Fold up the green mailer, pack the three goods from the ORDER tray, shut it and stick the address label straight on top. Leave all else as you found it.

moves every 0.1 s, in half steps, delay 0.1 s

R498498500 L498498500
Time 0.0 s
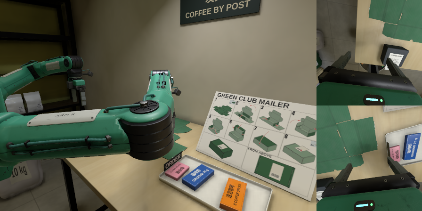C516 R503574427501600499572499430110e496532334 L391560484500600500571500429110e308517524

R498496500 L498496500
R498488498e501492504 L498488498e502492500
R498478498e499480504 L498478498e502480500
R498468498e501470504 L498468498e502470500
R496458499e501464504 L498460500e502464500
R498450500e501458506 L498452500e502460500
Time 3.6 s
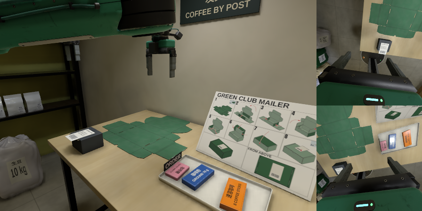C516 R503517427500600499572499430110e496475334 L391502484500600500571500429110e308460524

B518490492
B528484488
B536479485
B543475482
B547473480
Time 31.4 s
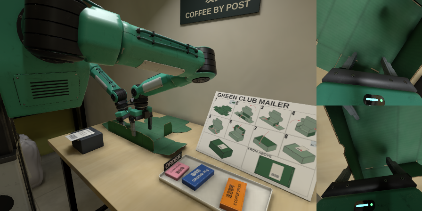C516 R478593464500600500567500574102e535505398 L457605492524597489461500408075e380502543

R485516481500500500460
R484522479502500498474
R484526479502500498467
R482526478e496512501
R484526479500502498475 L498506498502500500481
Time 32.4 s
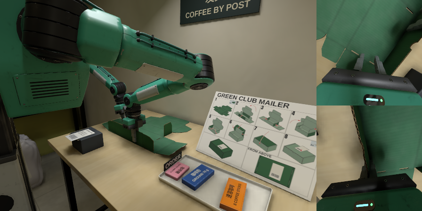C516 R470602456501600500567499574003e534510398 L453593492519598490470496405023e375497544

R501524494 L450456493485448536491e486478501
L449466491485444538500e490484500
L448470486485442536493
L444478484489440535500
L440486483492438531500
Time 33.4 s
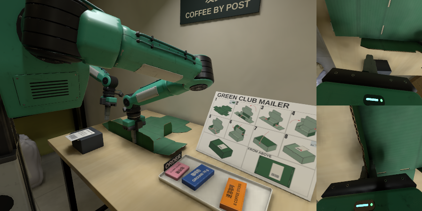C516 R470603456501600501567499574003e534511398 L425587486490597476571490430000e359492542

L518554522515494472500e485514495
L544534539512498470500
L569512545507498471500
L585502524503498482500
L591498491
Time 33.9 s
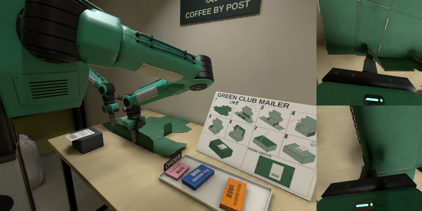C516 R470603456501600501567499574003e534511398 L435597494514598486572480434000e357496541

L577496455500500498500e594520511
L553498433e584522506
L523498429
L501500441
L496500467
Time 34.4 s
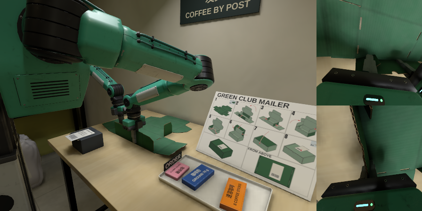C516 R470603456501600501567499574003e534511398 L449597481515598486572479434000e377501543

L498500487
hold
hold
L519498520502500502500
L540496546503500505516
L551498575505500505500e524476504
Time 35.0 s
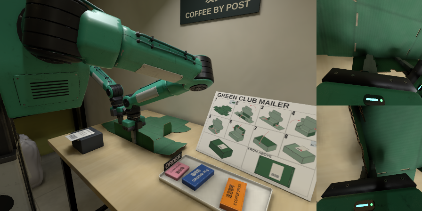C516 R470604456501600501567499575003e534512398 L451597480515598486572479434000e380503543

L548500590507500507540e524474504
L533502596508500510540e518476503
L518504591508500510540
L510504587510500510540
L511504585510500510540
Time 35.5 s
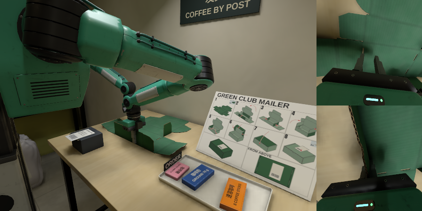C516 R470604456501600500567499575003e533511398 L461597504508599492573489433040e384497544

L512504579509500508533
L510504567507500505500
L505502540505500505500
hold
hold
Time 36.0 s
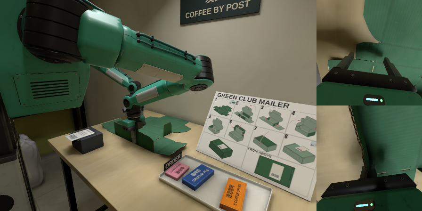C516 R470604456501600500567499575003e534511398 L464599523501600499573499432093e386496544

hold
hold
hold
L498500500
hold
hold
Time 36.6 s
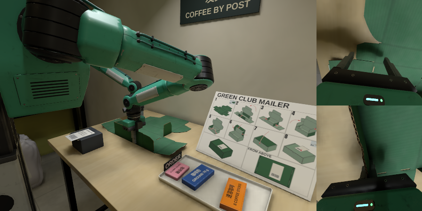C516 R470604456501600500567499575003e534511398 L463599523501600499573499432093e386496544

L500500498
hold
L500502498
L496518497500498500500
L492534499500496500500
L492536499e511512498
L496526497500498500496
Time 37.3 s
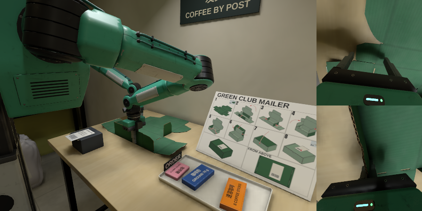C516 R470604456501600500567499575003e534511398 L463603523501600499575499433093e386498544

L503512496
L502508498502500500496
L502510498
L502510498502500502496
L502512498
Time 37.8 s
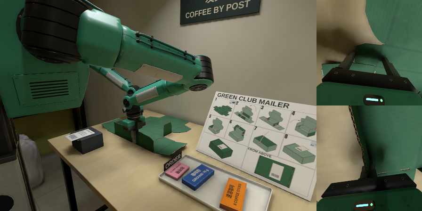C516 R470604456501600501567499575003e533511398 L462606522502600499575498434087e387499544

R501516496 L502512498502500502496
hold
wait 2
L502510498507500507505
L502506498512500512500
L503504496516500515500
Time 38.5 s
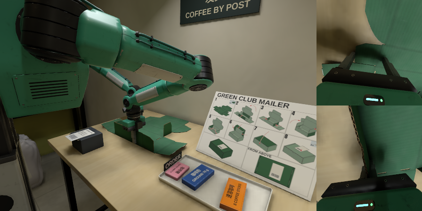C516 R470604456501600501567499575003e534512398 L462606522500600499575499434086e388499544

L505504497516500515500
L503504496514500515500
L503504496513498517500
L503504496513498517500
L503504494512498514500
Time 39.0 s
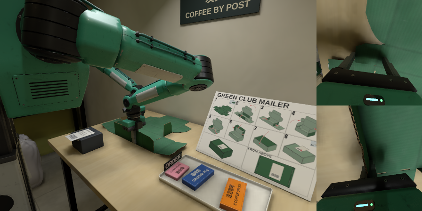C516 R470604456501600501567499575003e534512398 L463604522488599511574516434086e397498543

L503504494512498514500
L503504494514498515505
L503504494512498514500
L503504494512498512500
L503504494512500512505
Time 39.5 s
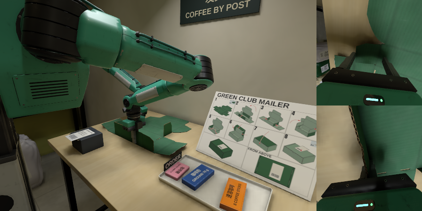C516 R470604456501600501567499575003e534512398 L463602522477595521571531437084e405498541

L503504494512500512500e545502486
L503504494512498512500
L503506494512498512505
L503508494
hold
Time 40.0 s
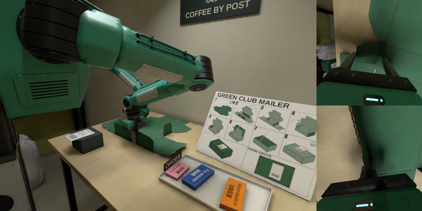C516 R470604456501600501567499575003e533512398 L464600521466589530567545441082e415497538

L501512496500498500505
hold
hold
hold
L496500501498500498515
L491492506493500493500
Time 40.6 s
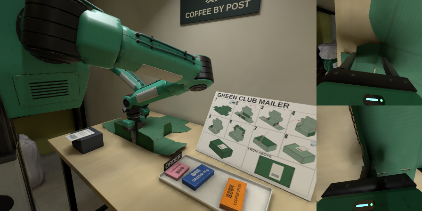C516 R470604456501600501567499575003e533512398 L464600521465589531566546441082e415497538

L488496508482498478500
L491504504470498464500
L491506504463500457500
L493504503461500456500e385500515
L496502501461500456500
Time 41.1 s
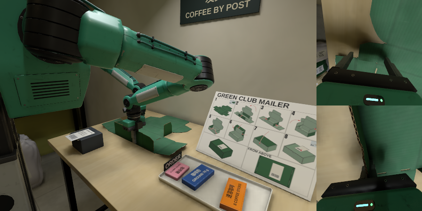C516 R470604456501600500567499574003e534512398 L462600523487599511574517435097e395496543

L498500500461500456500
L498496502461500456500
L498492500465500459500
L509492494479500472500
L522492482492500488500
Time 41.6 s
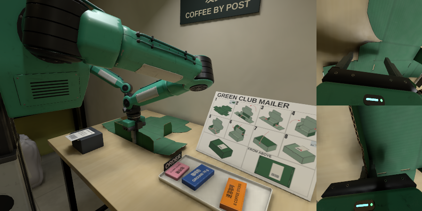C516 R470604456501600500567499574003e534512398 L461600524527593476570464438097e368498543

L529482473e526492505
L532470469503500505500e535484507
L539468463513500517500
L547474454522500526500
L556484449522500524500
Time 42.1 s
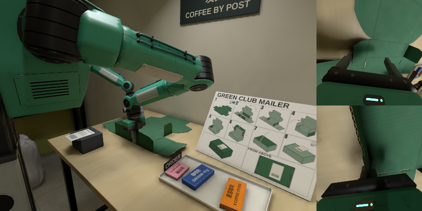C516 R470604456501600500567499574003e534512398 L468594518526594477570465438097e374496544

L559498446517500517500
L559518448508498510500
L552534453e580522484
L537544466500500500500
L522544480
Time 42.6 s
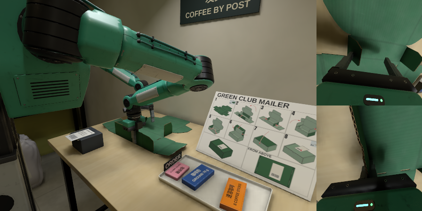C516 R470604455501600500567499574003e533512398 L483596504513598488574483435097e400498542

L508528491
L501508496
L500504498
hold
hold
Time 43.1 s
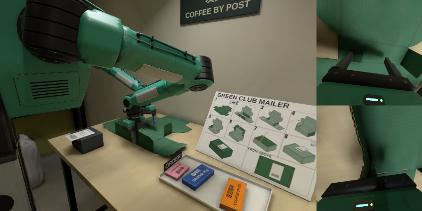C516 R470604455501600500567499574003e533512398 L486602502512599489574483435097e405502540

L498474500507500507500
L493446503513500517492
L484432509505500525500
L470436517490500533483e510462502
L458444527473502538500
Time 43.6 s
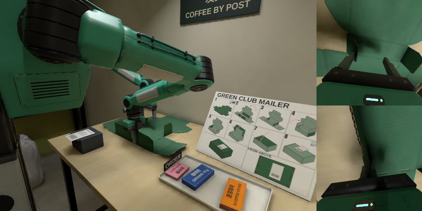C516 R470604455501600500567499574003e533512398 L483592503498600493575497434080e408496541

L450456527460502539488
L451472523454500540500
L454488518452500540488
L459500513454500540500
L462508509454500540489
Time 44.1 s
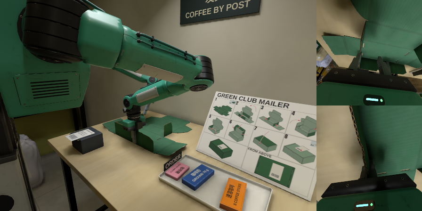C516 R470604455501600500567499574003e533512398 L471584510463583457575500434051e407496541

L464512508456500541500e552554473
L468512508459500537500
L481506505474500522500
hold
hold
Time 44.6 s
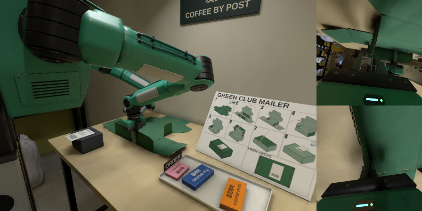C516 R470604455501600500567499574003e533512398 L464586513444550434575499434040e416509535

hold
L502518500502502500490
L506538501502504500480
L508546499
L506542499500502500480
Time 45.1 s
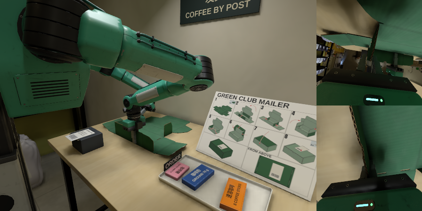C516 R470604455501600500567499574003e533512398 L464592513442551436574500433020e418512533

L502526500
hold
hold
L500510498502498498500
L497510495514498488500
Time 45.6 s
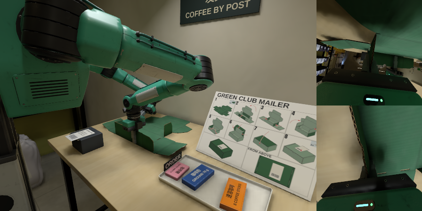C516 R470604455501600501567499574003e533512398 L465595513441551437573500432003e422516530

L494510491527498476500e451456536
L490508486533498467500
L488508486534498468500
L488508486534498470500
L488508486532498469500
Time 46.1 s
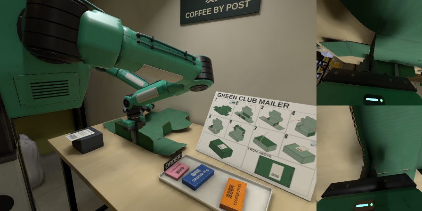C516 R470604455501600500567499574003e534512398 L463596511455576453573501432003e410506538

L488510486532500469500
L488510486532500471500e455472514
L488512486530500471500e459476511
L488514488530500471500e466480508
L488516488530500471500e466490506
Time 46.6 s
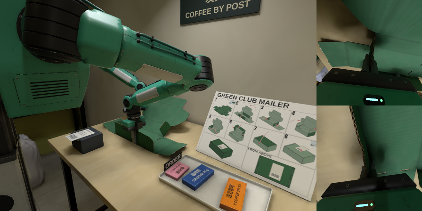C516 R470604455501600500567499574003e533512398 L461597509480596479573500432003e397497543

L490516490530500471500
L490518490529500473500
L492520490529500473500
L491522492529500473500
L491522492529500475500
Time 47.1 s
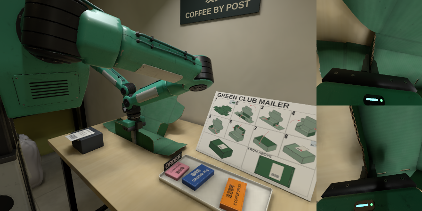C516 R470604456501600501567499574003e533512398 L459599507508599509573500432003e388496544

L493524495529500475500
L493524495527500475500
L494526497522500480500e501536492
L494526497517498485500
L496522499
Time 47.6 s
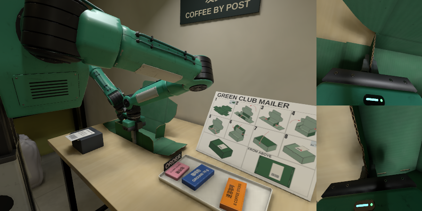C516 R470604456501600501568499574003e533512398 L458602505532588534573500432003e384505543

L498518502500500502500
hold
hold
R501482494497504504523
R500448490495508505522
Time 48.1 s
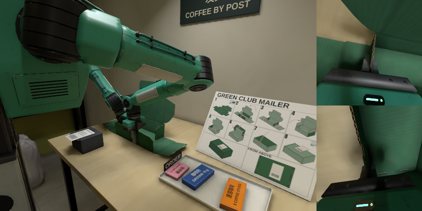C516 R470604456501600501568499574003e533512398 L458603505534587536573500432003e385507542

R501412486493518507500e523452488
R503402484488528508492
R508422479484544509500
R514452470482558507493
R519474465481566505500
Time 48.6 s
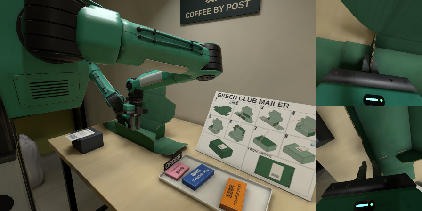C516 R471584451494599491585510552010e539502394 L458604505534587536573500432003e385507542

R521486463479568502496e519500465
R521492463479570502500e517502464
R521496463480570500495
R521498463482570499500
R521500461484570499500
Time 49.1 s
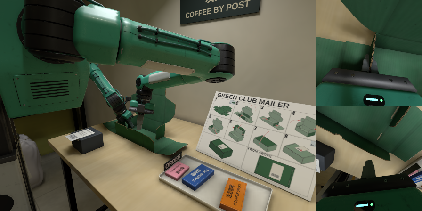C516 R477580441483597481598515487000e544503383 L458604505534587536573500432003e384507542

R524506460486570497500
R525518462491566494500e517506442
R521544473502552490500
R519566487513536486500
R520566504523518488500
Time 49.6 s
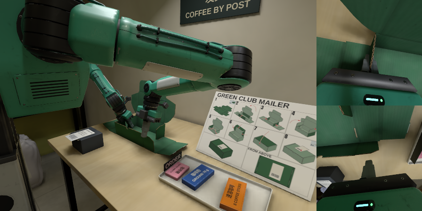C516 R484587433478597488576509435000e549506368 L458604505534587536573500432003e384507542

R526550523530508489500
R536528549530504491500
R537510572527502495500e497506504
R514502588517500497500e490504543
R482500588e478512573
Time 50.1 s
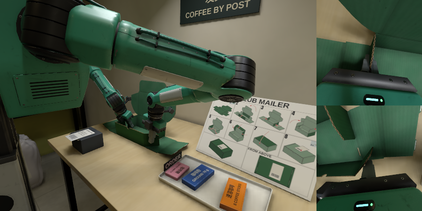C516 R492596445485598513572520433000e548512362 L458604505533587536574500432003e385507542

R449498568e474514576
R429498544e474514564
R428500515
R444500496
R469500490
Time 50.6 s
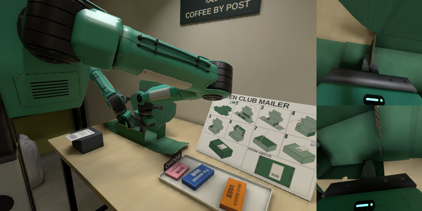C516 R477596457485598514572520434000e542515379 L458604505533587536573500432003e384507542

hold
hold
L498512500500498500500
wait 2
R514482513
R532460526
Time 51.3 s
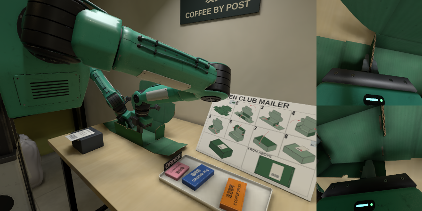C516 R475596457485598514572520434000e541516381 L458604505533587536573500432003e385507542

R546436529502500502500
R552426518505500505500e522454478
R556440496507500507500
R560466472507500507500
R573490448507500507500
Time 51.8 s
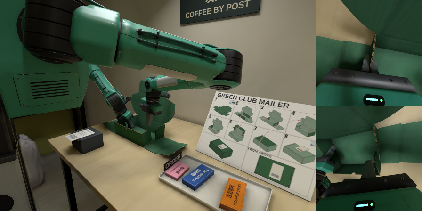C516 R488581460482597517571525434000e546507375 L458604505533587536574500432003e385507542

R583502434509500508500
R587508427508500510500e520492382
R587510427506500509500
R586514429507500507500
R584524430507500505500
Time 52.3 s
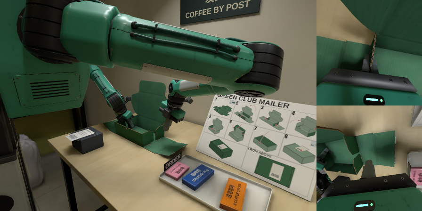C516 R511582443474593524569535437000e552505346 L458604505533587536574500432003e385507542

R570548440502500502500
R553568453496500497500
R534570470495500495500e495516493
R520560481495500495500
R510536492
